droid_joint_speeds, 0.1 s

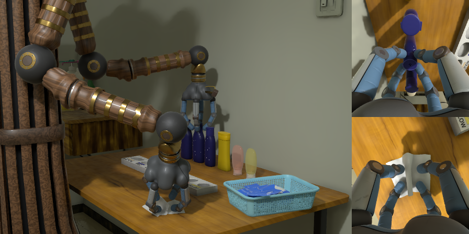R joints 10 -30 28 99 41 -86 17, 221 -340 27, 13 48 -87, 51 -78 -35, 44, tips 0 -32 179, 33 0 179, 1 31 178, -32 -1 178. L joints -25 7 14 93 -2 -100 64, 578 132 149, 0 0 -100, -60 -80 0, 31, tips 0 25 179, 26 0 179, 0 -26 179, -25 0 179. Torso joints 574. Camera -340 -1623 495, 42 90 -15, 91 -42 -1

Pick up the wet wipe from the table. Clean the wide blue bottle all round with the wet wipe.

[0.00, 0.01, 0.00, -0.03, 0.00, 0.02, -0.01, 0.81, 0.000, 0.016, 0.000, -0.014, 0.000, 0.000, 0.002, -0.014, -0.002, 0.015, -0.002, -0.002, 0.00, 0.00, 0.00, 0.00, 0.00, 0.00, 0.00, 0.93, 0.000, 0.000, 0.000, 0.000, 0.000, 0.000, 0.000, 0.000, 0.000, 0.000, 0.000, 0.000, 0.000]
